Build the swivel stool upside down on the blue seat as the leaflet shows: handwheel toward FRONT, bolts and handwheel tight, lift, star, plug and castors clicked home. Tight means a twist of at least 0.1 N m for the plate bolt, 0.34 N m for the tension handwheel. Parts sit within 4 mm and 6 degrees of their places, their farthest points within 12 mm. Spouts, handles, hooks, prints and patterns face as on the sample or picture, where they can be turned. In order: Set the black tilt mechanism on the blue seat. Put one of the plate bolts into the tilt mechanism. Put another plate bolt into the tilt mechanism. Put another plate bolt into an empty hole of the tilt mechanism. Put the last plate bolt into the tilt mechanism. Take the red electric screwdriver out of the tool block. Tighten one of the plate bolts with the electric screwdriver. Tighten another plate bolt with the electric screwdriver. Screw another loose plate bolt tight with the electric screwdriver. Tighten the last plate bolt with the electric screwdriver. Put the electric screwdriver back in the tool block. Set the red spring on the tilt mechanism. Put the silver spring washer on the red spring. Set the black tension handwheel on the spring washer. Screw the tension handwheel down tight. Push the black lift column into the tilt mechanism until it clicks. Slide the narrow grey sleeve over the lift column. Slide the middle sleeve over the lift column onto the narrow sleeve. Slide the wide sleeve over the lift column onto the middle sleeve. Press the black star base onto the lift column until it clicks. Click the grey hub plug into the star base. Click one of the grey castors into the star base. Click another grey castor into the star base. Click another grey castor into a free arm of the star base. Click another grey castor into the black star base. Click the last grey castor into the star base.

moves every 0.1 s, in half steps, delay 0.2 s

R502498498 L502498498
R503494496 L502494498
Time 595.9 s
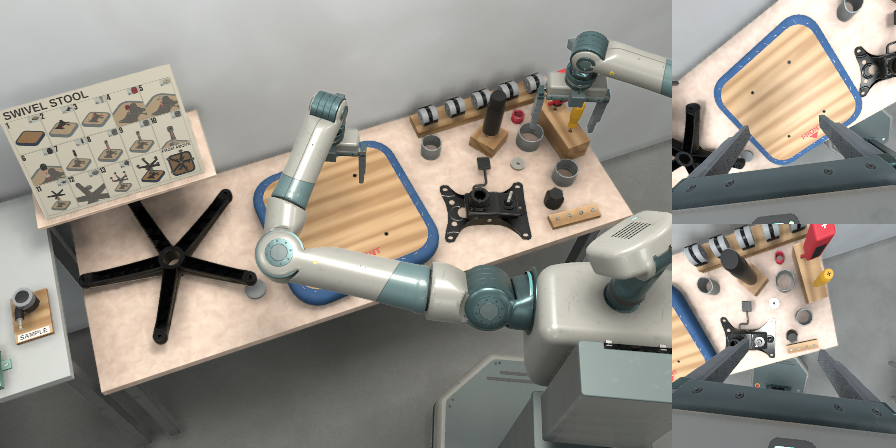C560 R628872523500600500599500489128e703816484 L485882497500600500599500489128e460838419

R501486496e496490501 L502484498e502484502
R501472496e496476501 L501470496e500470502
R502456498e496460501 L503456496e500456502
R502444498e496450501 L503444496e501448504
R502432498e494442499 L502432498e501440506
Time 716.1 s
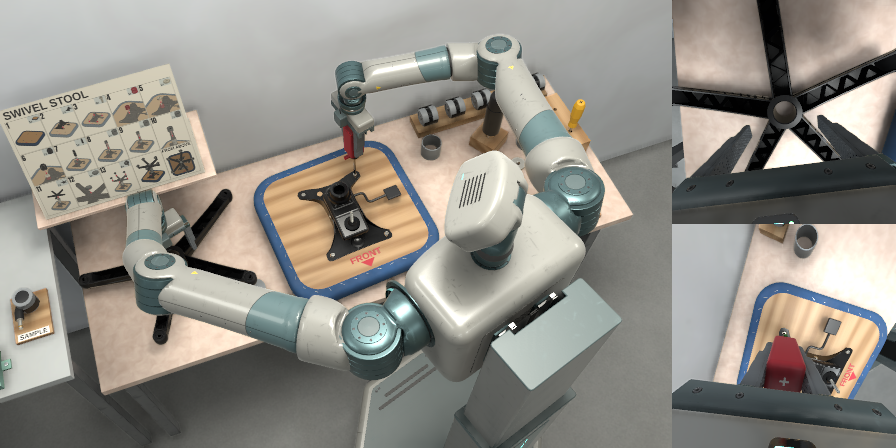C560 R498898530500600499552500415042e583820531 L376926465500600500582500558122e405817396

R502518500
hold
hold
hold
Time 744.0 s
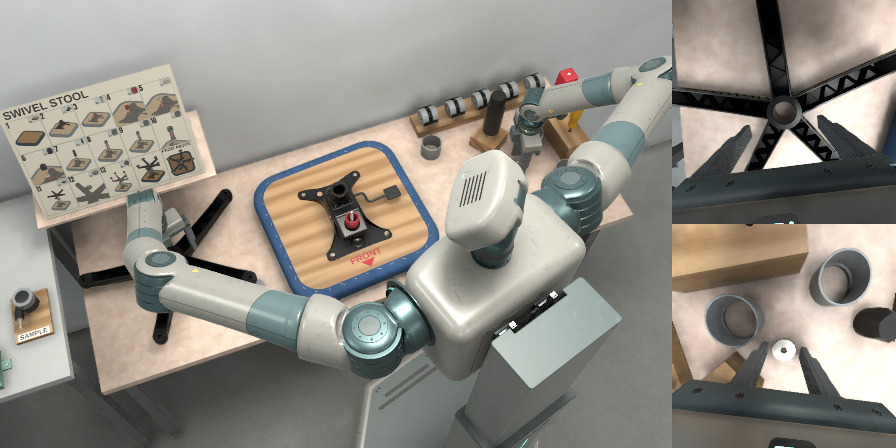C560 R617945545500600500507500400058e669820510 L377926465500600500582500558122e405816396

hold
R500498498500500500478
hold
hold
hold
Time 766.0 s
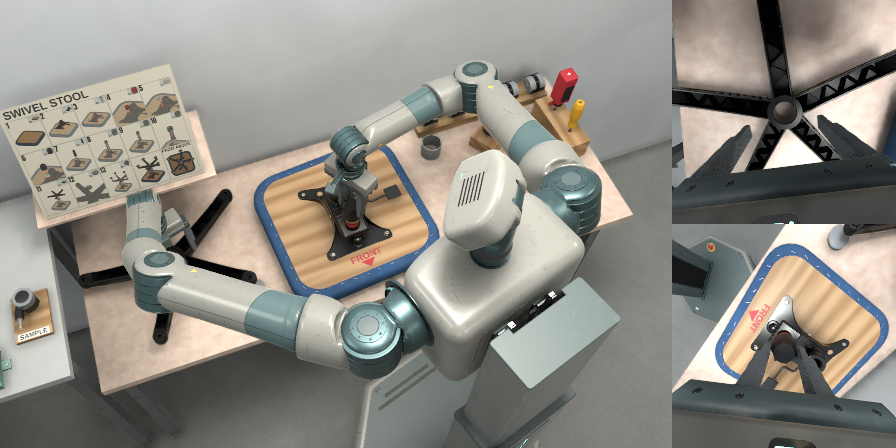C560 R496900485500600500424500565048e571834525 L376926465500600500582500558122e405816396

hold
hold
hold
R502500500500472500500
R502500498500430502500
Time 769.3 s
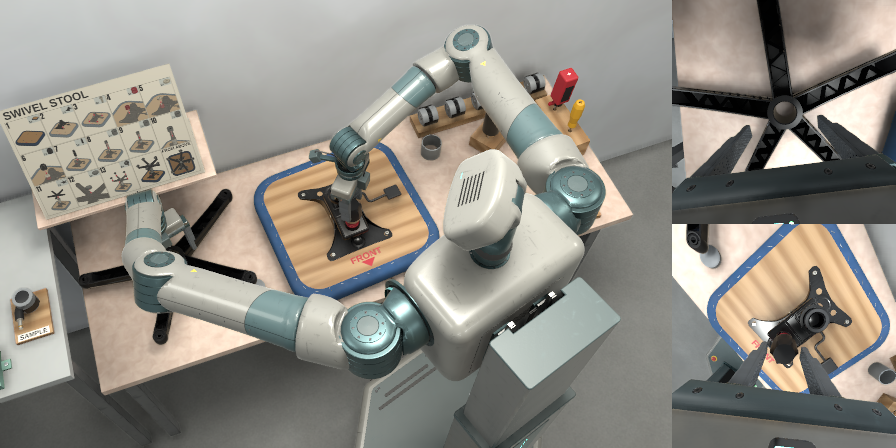C560 R496900485500600500522500598060e565807527 L376926465500600500582500558122e405816396

hold
R502498500500494500460
R502498498500500500460
R502498498500500500460
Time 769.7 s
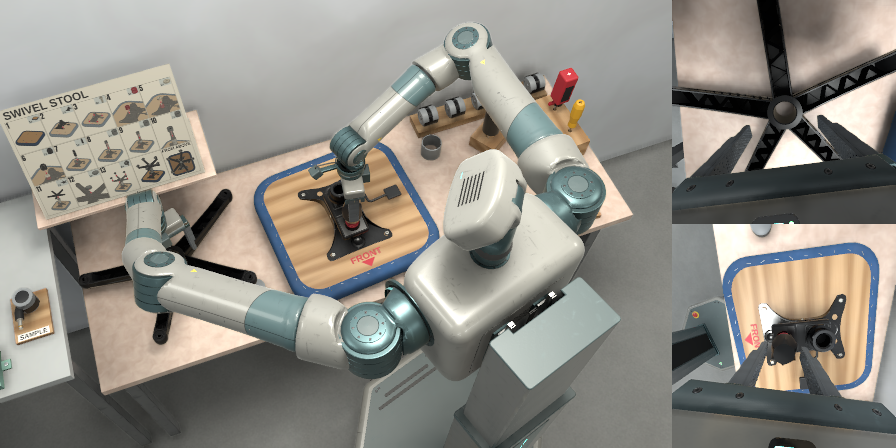C560 R496900485500600500485500599060e565807527 L376926465500600500582500558122e405816396

R502498498500500500490
R502498498500500500490
R502498498500528500490
R502498500500572500500
R502498500500608500500
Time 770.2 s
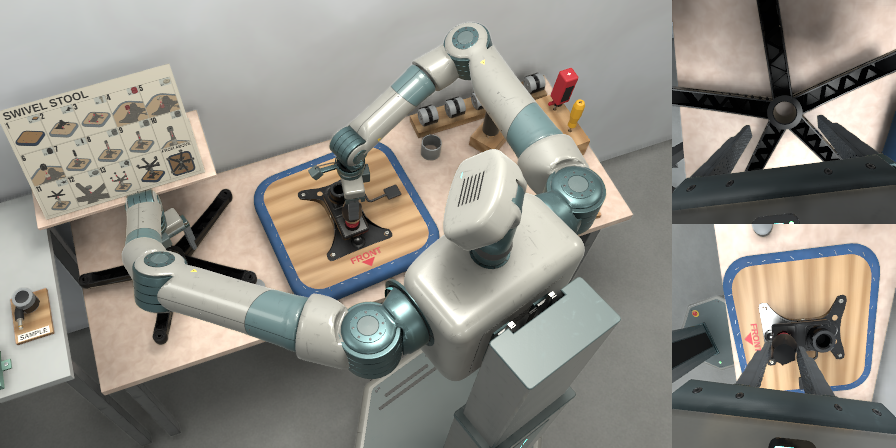C560 R496900485500600500485500599048e565807527 L376926465500600500582500558122e405816396

R504498499500626500500e502512500
R504498499500632500500
R504498499500634500500
R502498498500634500500
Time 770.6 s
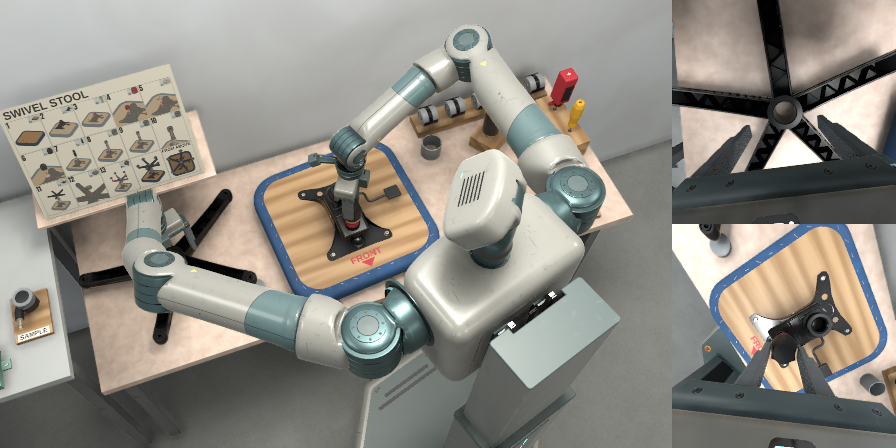C560 R496901485500600500546500589048e566809527 L376926465500600500582500558122e405816396

R502498498500634500500
R502498498500634500500
R502498498500634500500
R502498498500634500500e500518498
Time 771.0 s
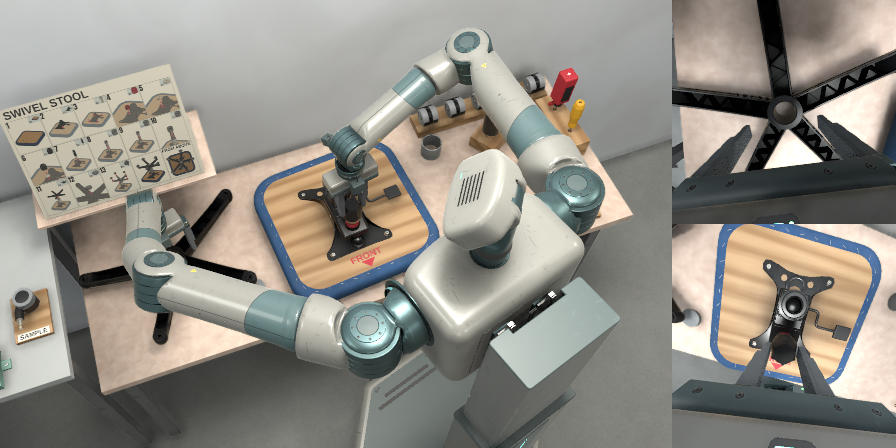C560 R496901485500600500596500529048e567813528 L376926465500600500582500558122e405816396

R502498498500634500500
R502498498500632500500
R502498498500632500500
R502498498500634500500
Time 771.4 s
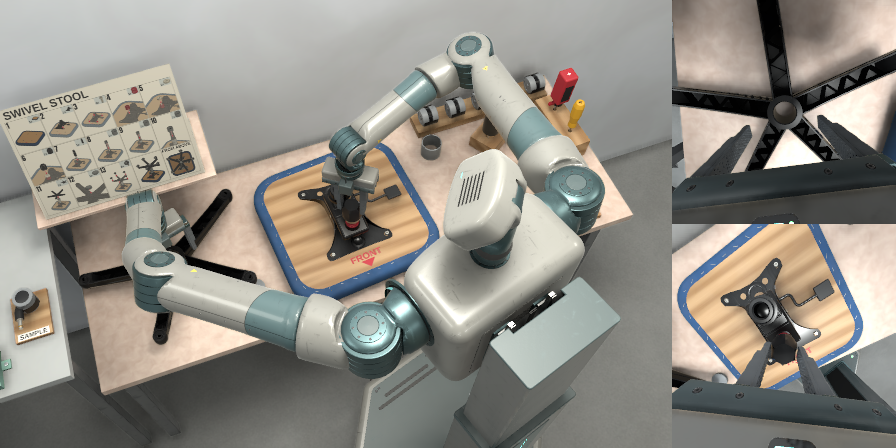C560 R496901485500600500587500451048e567816527 L376926465500600500582500558122e405816396

R502498498500634500500
R502498498500634500500e506522499
R502498498500634500500
R502500498500634500500
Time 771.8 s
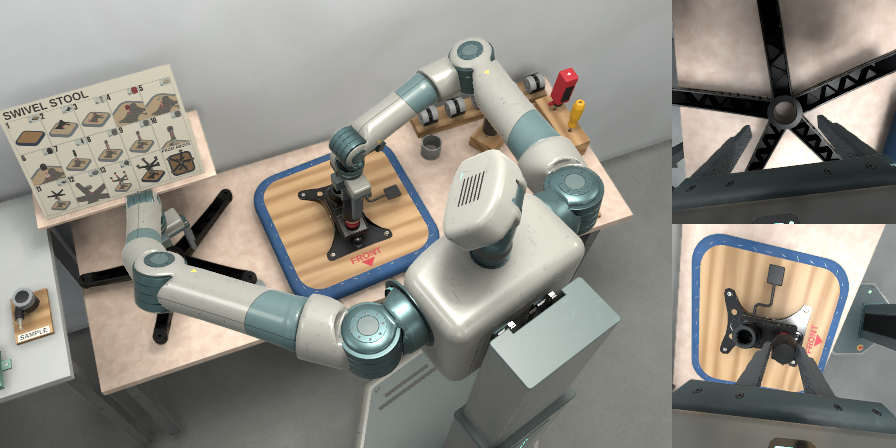C560 R496901485500600500526500403048e569820527 L376926465500600500582500558122e405816396

R502500498500634500500
R502500498500634500500e505524497
R502500498500634500500
R502500498500632500500
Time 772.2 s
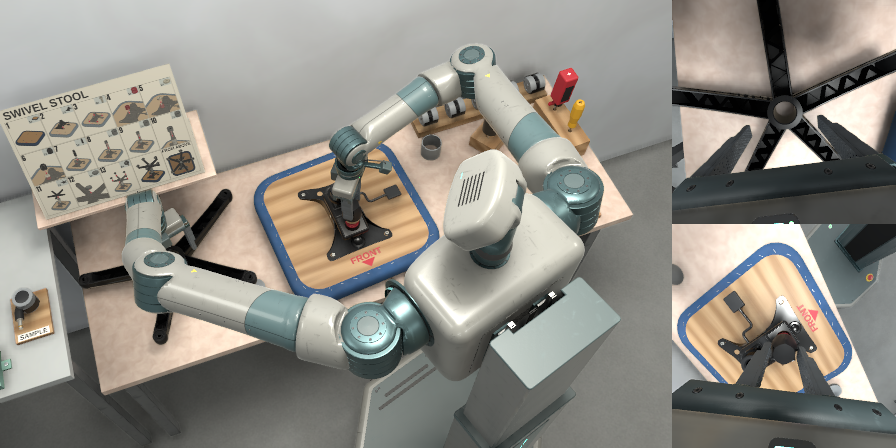C560 R496901485500600500448500414048e570824527 L376926465500600500582500558122e405816396

R502500498500632500500
R502500498500634500500
R502500498500634500500e505528495
R502500500500634500500
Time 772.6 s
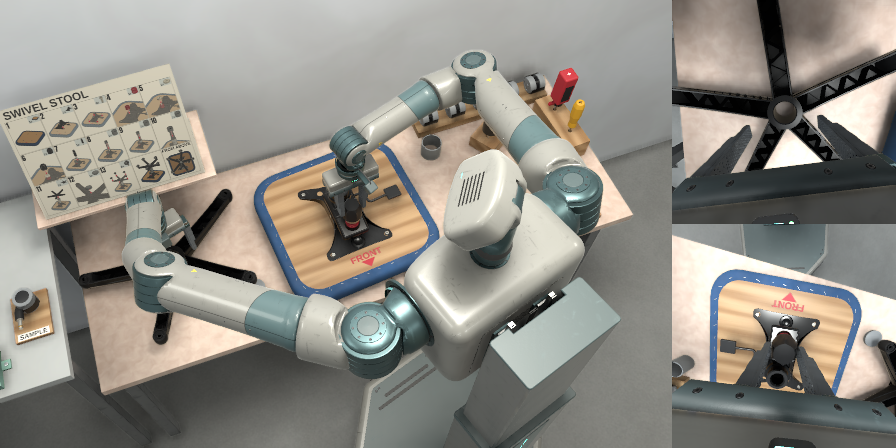C560 R496901485500600500401500487048e571829526 L376926465500600500582500558122e405816396

R502500500500632500500
R502500500500606500500
R502500500500564500500
hold
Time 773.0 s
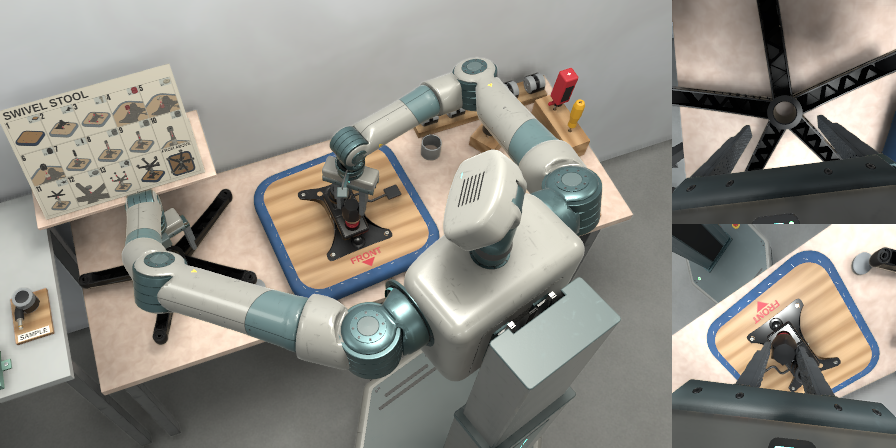C560 R496901485500600500416500554048e571834525 L376926465500600500582500558122e405816396

hold
hold
R502498498500500500512
hold
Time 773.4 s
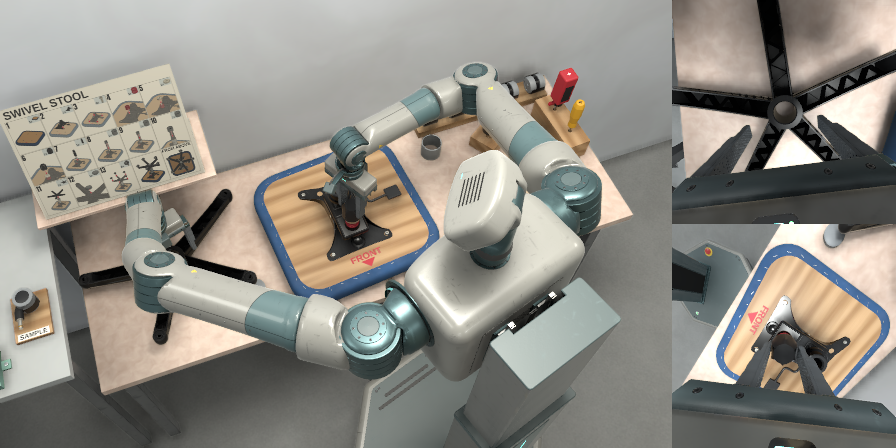C560 R496901485500600500427500568048e571835524 L376926465500600500582500558122e405816396

hold
R502498500500472500500
R504498501500428500500
R504498501500392500500
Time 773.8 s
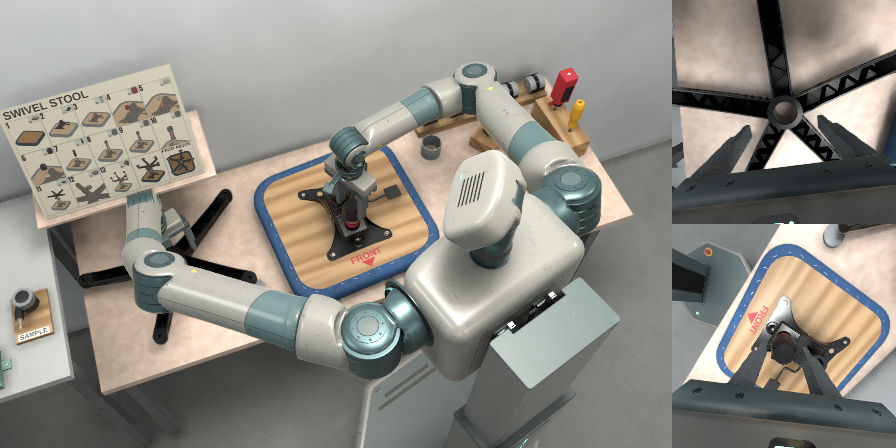C560 R496901485500600500427500568060e571835525 L376926465500600500582500558122e405816396

R504500499500374502500e497468508
R502498498500368502500
R502498498500366500500
R502498498500366500500
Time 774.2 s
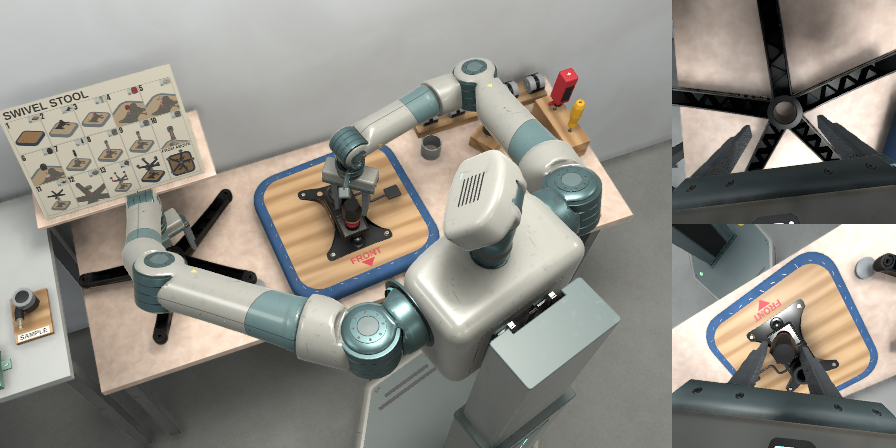C560 R496901485500600500401500512060e571830526 L376926465500600500582500558122e405816396

R502498498500368500500
R504498499500368500500
R502498500500368500500e495472505
R504498501500366500500
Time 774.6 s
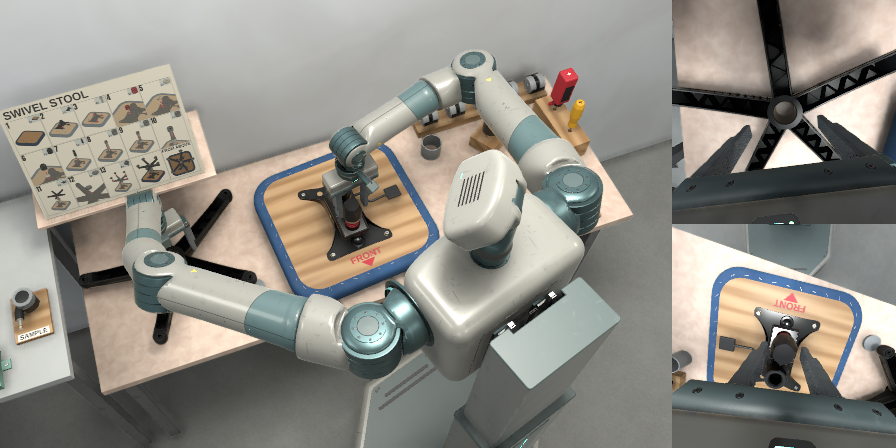C560 R496901485500600500422500437060e570825527 L376926465500600500582500558122e405816396

R502498500498366500500
R502498498498366500500
R502498498498368500500
R502498500500368502500e492474501
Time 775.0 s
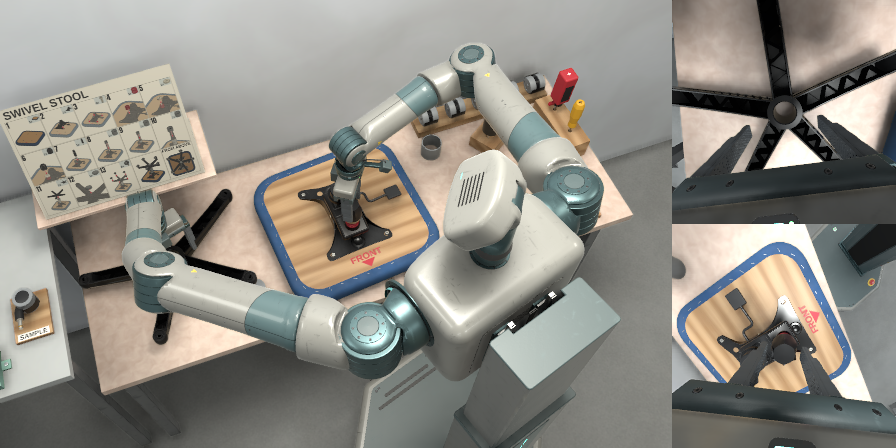C560 R496901485501600500491500400060e568821527 L376926465500600500582500558122e405816396

R504498501500368502500
R502498498500366500500
R502498498500366500500
R502498498500366500500
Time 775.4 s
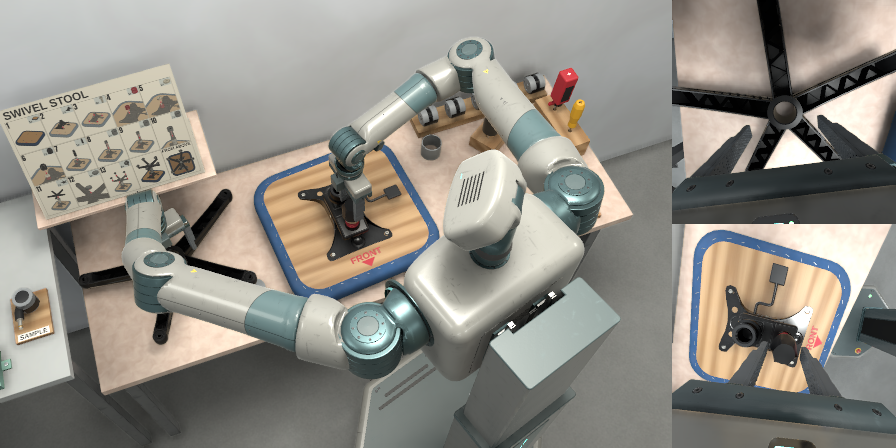C560 R496901485500600500565500424060e568816527 L376926465500600500582500558122e405816396

R502498500500368500500
R504498501500368500500
R504498501500368500500e492478499
R502498500500366500500
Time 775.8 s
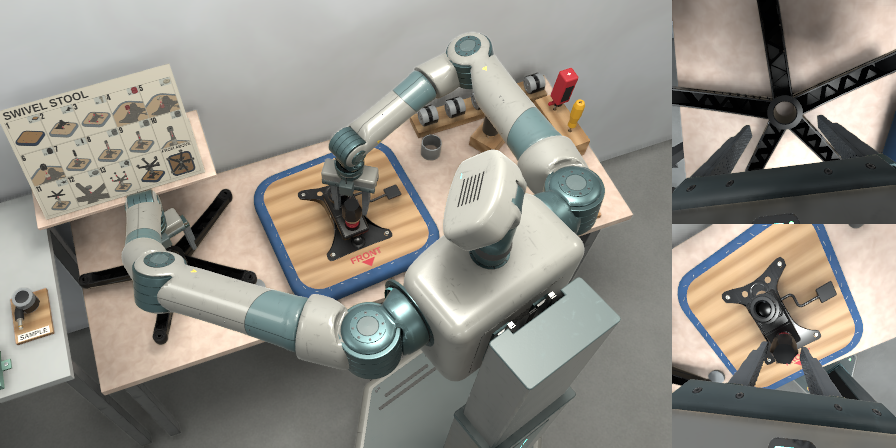C560 R496901485500600500600500494060e566813527 L376926465500600500582500558122e405816396

R502496500500366500500
R502498498500366500500
R502498498500368500500
R502498498500368500500
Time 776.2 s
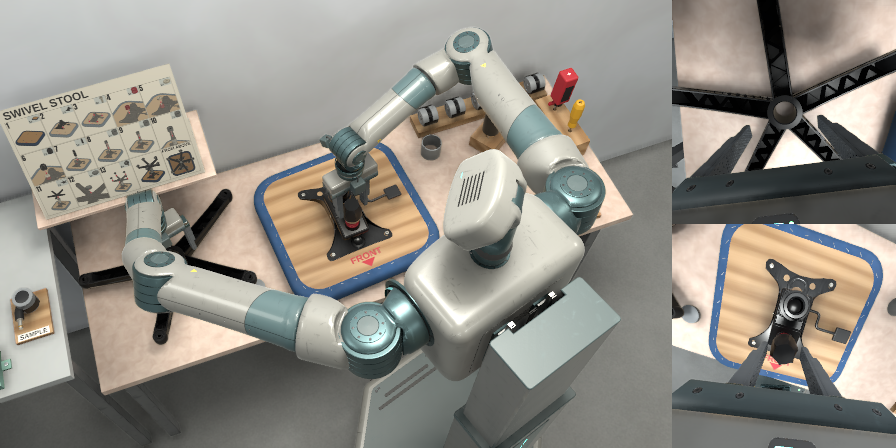C560 R496901485500600501574500567060e566810527 L376926465500600500582500558122e405816396

R502498498500368500500
R502498500500394500500
R504498501500438500500
hold
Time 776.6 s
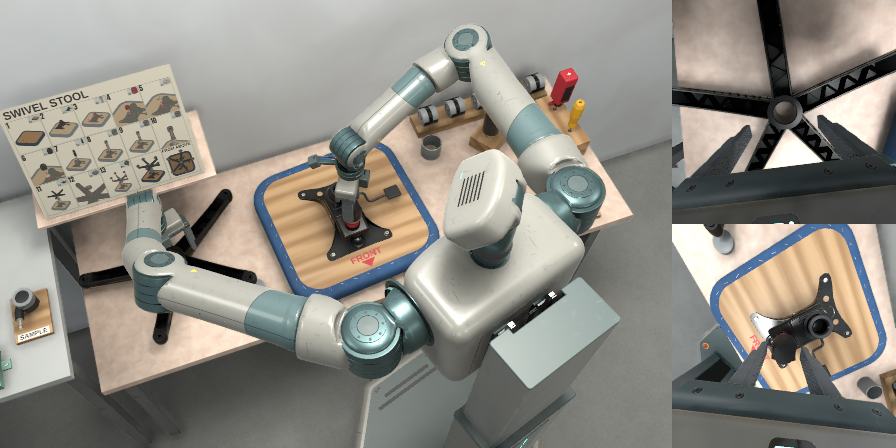C560 R496901485500600500504500600060e565807527 L376926465500600500582500558122e405816396

R504500499500494500460
R502500498500498500460
R502498498500500500460
R502498498500500500490
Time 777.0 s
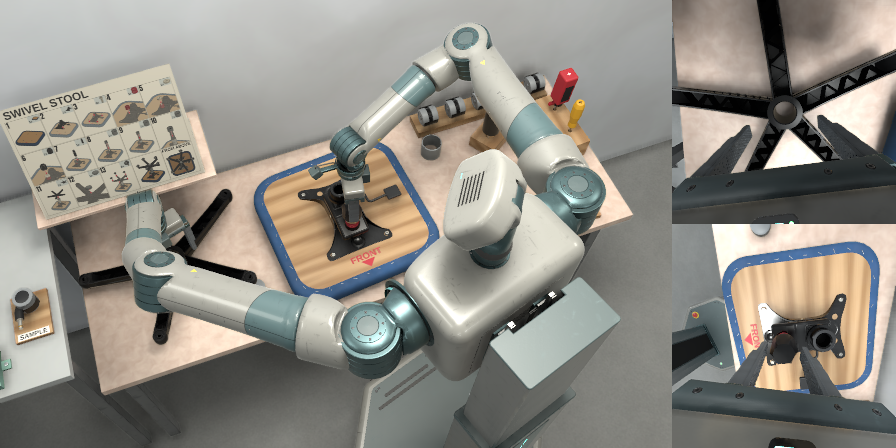C560 R496901485500600500486500599048e565807527 L376926465500600500582500558122e405816396

R502498498500500500490e498496500
R502498500500528500490e498496500
R502498500500572500500
R502498500500608500500
R502500500500626500500
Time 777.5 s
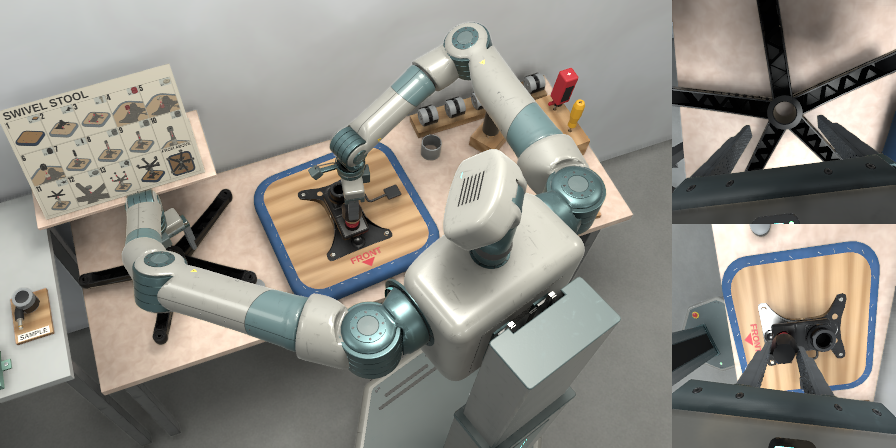C560 R496901485500600500494500600047e565807527 L376926465500600500582500558122e405816396

R502500500500632500500
R502500500500634500500
R502500500500634500500
R502500500500634500500e500520498
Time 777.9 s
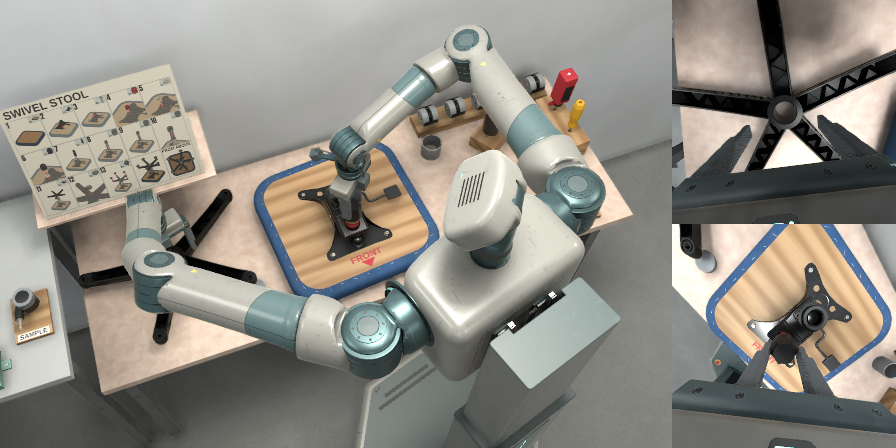C560 R496901485500600500563500577047e566810527 L376926465500600500582500558122e405816396

R502500500500634500500
R502500500500634500500
R502500498500632500500
R502500498500632500500
